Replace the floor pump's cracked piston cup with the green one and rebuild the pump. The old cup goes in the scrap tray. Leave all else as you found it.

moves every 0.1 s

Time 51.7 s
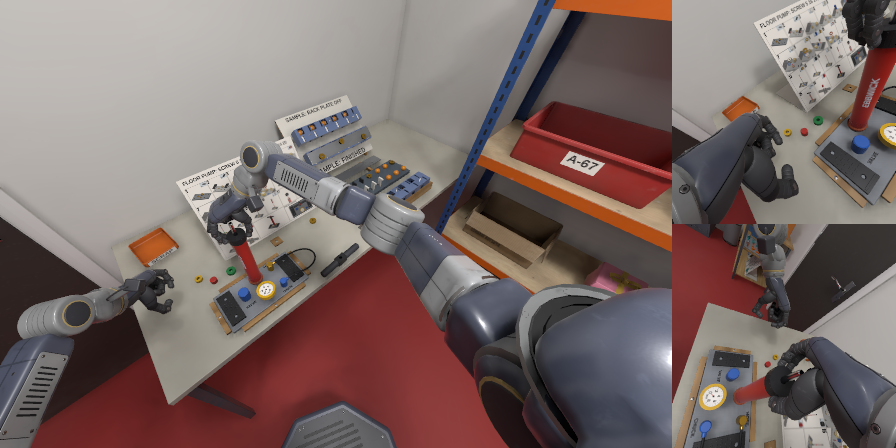C548 R430627354500600500402500481045t514516624i524575625m507576625r490543556l478541551e523586327 L389653325532594511535500406020t517477606i517429608m506457574r490460566l479461560e389614217

R502500498500545500500t501497500i500505500r500499502l501498503e516527493
R501499498500547500500t501499500i500502500r500498506l500498505e500533485
R501499499500548500500r500498505l500499504
R500500499500548500500t500501500r500497504l500499502
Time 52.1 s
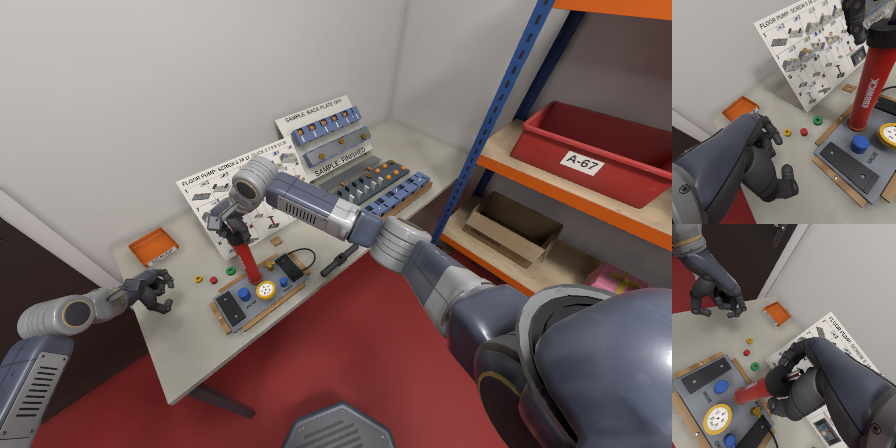C548 R430626354500600500413500549050t515514624i524579625m506579625r490541560l478540555e526597323 L389653325532594512535500406020t517477606i517429608m506457574r490460566l479461560e389614217

R501500500500548499500t500501500r500498503l500500502
R501500500500548499500r500499503
R502500500500548499500l501500502
R502500499500549499500r500500502l501500502
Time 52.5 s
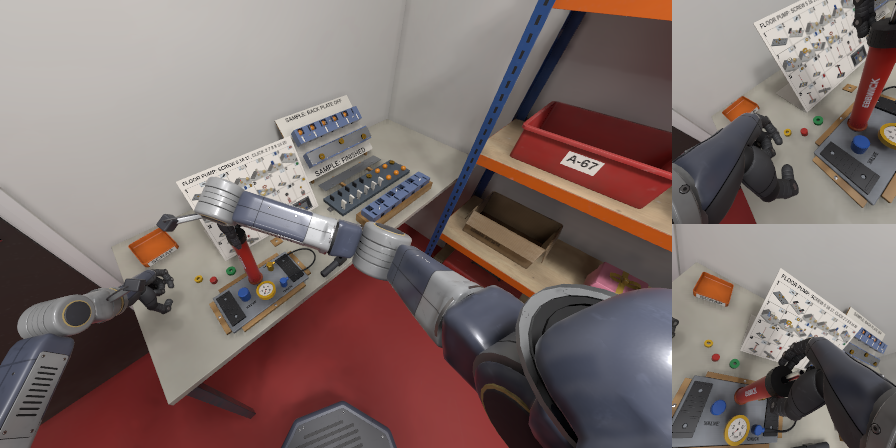C548 R430627354499600499467500594050t515514625i524579625m506579625r490539564l478539557e515596320 L389653325532594511535500406020t517477606i517429608m506457574r490460566l479461560e389614217

R502500499500549499500r500501502e456482486
R502499499500548499500l500500502
R502499498500543499500r500501501
R502500498500537499500
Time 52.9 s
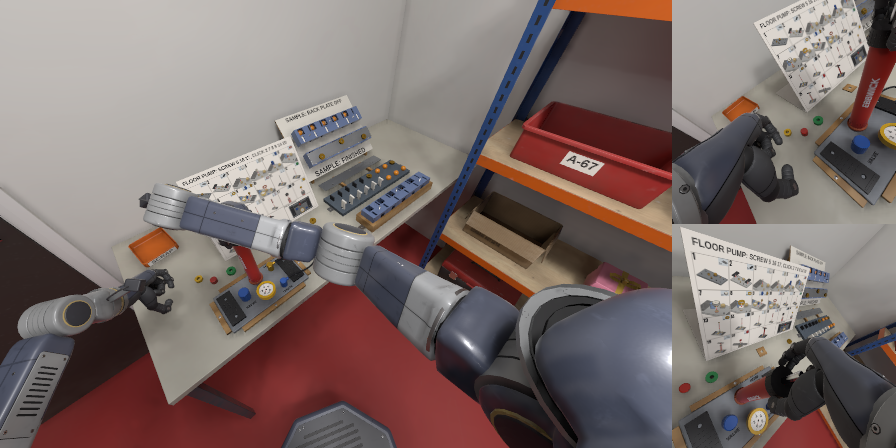C548 R430627354499600500536501593050t515514625i524579625m506579625r490540566l479539559e497588312 L389653325532594511535500406020t517477606i517429608m506457574r490460566l479461560e389614217

R502499499500531499500
R502499498500518499500
hold
hold
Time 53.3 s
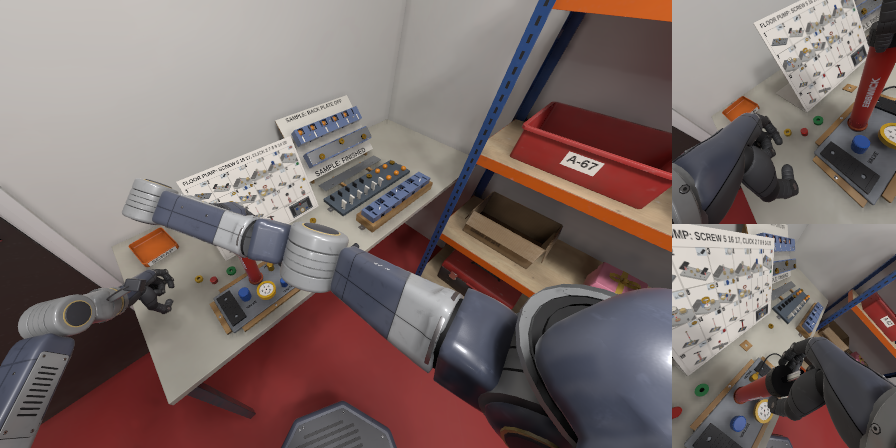C548 R430627354500600500562500579050t515514625i524579625m506579625r490540566l479539559e488581306 L389653325532594512535500406020t517477606i517429608m506457574r490460566l479461560e389614217

hold
hold
Rt500505500i500495500m500495500
hold
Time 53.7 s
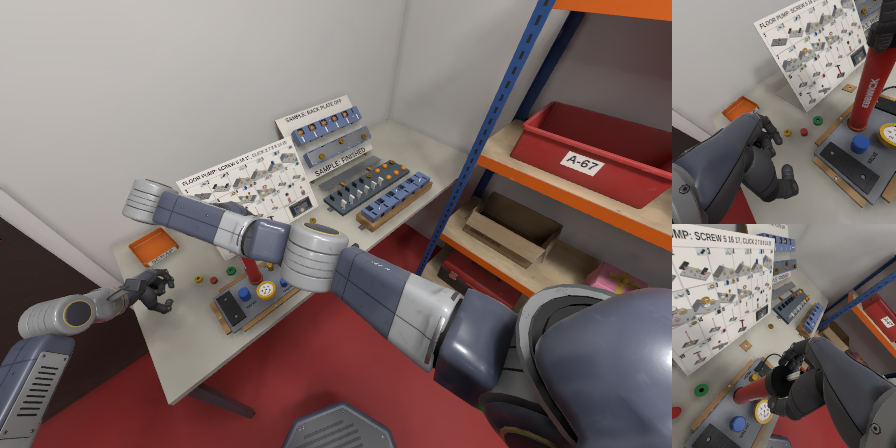C548 R430627354500600500561500579048t515515625i524578625m506578625r490540566l479539559e487581306 L389653325532594511535500406020t517477606i517429608m506457574r490460566l479461560e389614217

R502499499500499501500t500505500i500495500m500495500
R502499499500498501500t500500499i500499500m500499500
R502499499500495500500t501513498i499494499m500494498r500500499l500500499
R502499499500490500500t502526493i499487497m499488496r500500497l501500497
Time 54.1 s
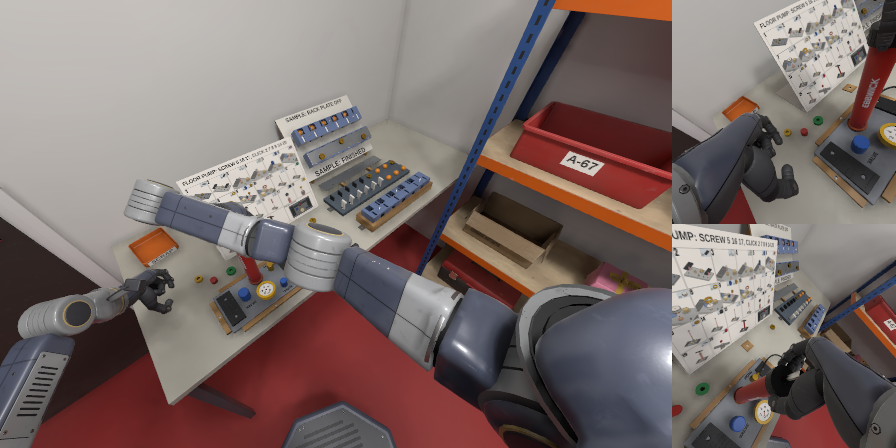C548 R430627354500600500558500581042t516518624i524575625m506575625r490540566l478539559e489583307 L389653325532594511535500406020t517477606i517429608m506457574r490460566l479461560e389614217

R502499499500478500500t503536489i498482496m499483494
R502499500501465500500t502534489r500500497e535522521
R502499500500458501500t502534489i498481495m500482494r500500497l501500498
R502499500500455501500l500500498
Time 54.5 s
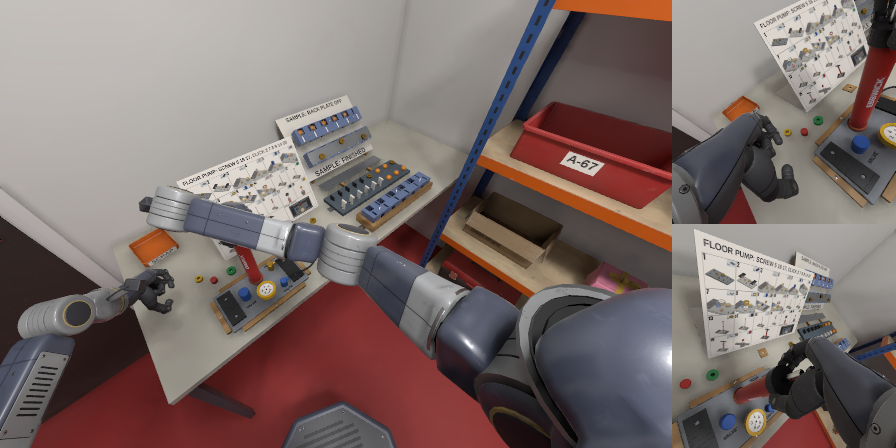C548 R430627354500600500515500599039t516520624i523573625m505573625r490540562l479539556e503592315 L389653325532594512535500406020t517477606i517429608m506457574r490460566l479461560e389614217

R501499499500453500500r500500497l500500498e541514516
R501499499500452500500t501535488r500500497l500500498
R501499499500453500500
R501499499500453501500r500501497l500501498
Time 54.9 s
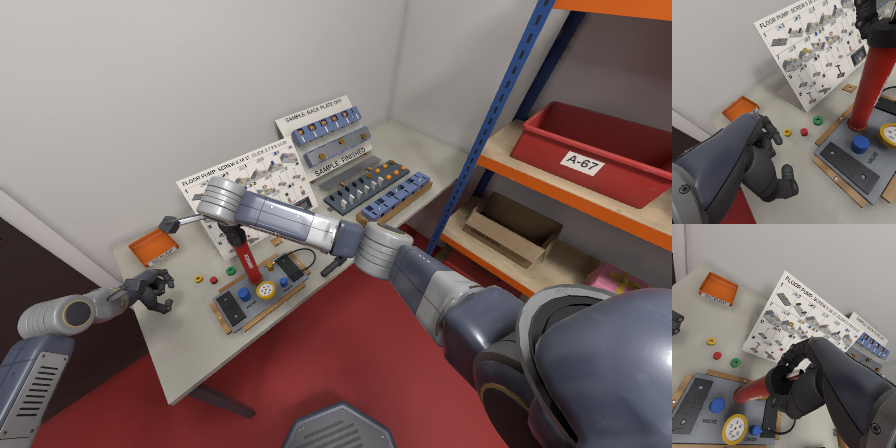C548 R430627354501600500447500585038t516520624i524573625m506573625r490540559l479539554e519597321 L389653325532594511535500406020t517477606i517429608m506457574r490460566l479461560e389614217

R501499499500452501500e523500507
R501499499500452501500
R501499499500453501500r499501499l500501499
R501499499499453500500
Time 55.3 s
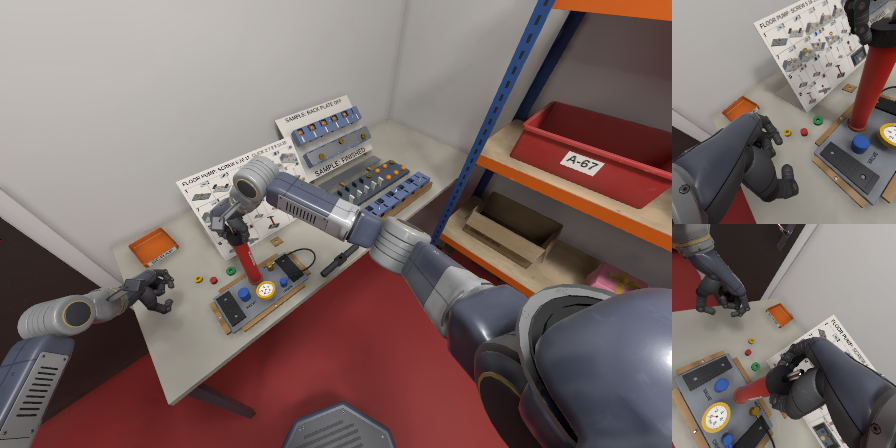C548 R430627354500600500404500528038t515520624i524573625m506574625r490541557l478541552e526596323 L389653325532594512535500406020t517477606i517429608m506457574r490460566l479461560e389614217

R501499499500453500500
R501499499500453501500r500502499l500501499
R501499499500466501500
R501499498500486501500
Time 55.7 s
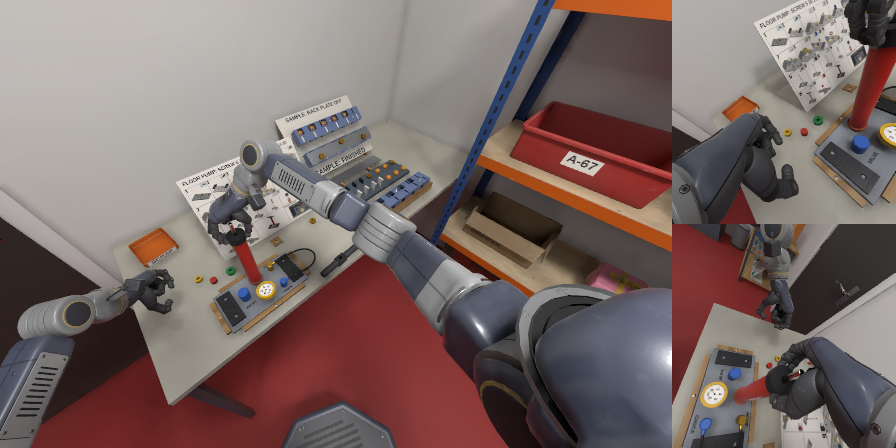C548 R430627354500600500406500466039t515520624i524573625m506573625r490543556l478542551e517588324 L389653325532594512535500406020t517477606i517429608m506457574r490460566l479461560e389614217

R501499498500497501500
hold
hold
R501499499t503532490i498484496m500484495
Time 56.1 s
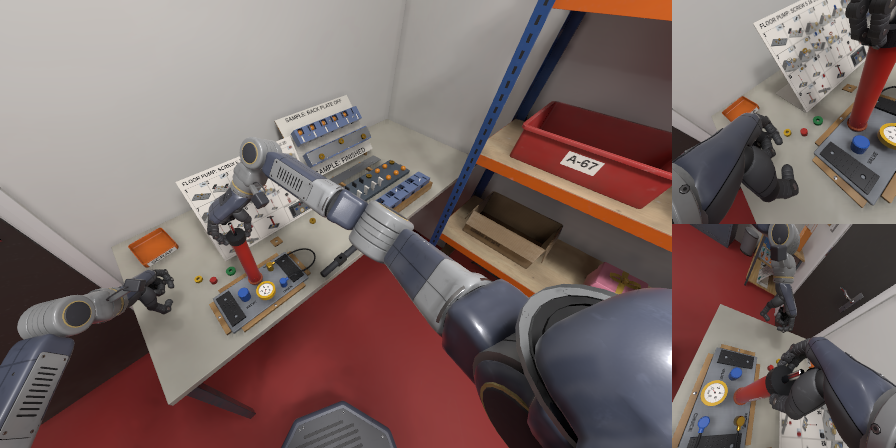C548 R430627354500600500407499464039t514520624i524573625m506573625r490543556l478542551e516588324 L389653325532594511535500406020t517477606i517429608m506457574r490460566l479461560e389614216

R501499499500502500500t501515497i499493499m500493498
R501499499500504500500t500499500i500501500m500501500
R501499499501509500500t500498500i500502500m500502500
R502500499501524500500t500498500i500503500m500503500
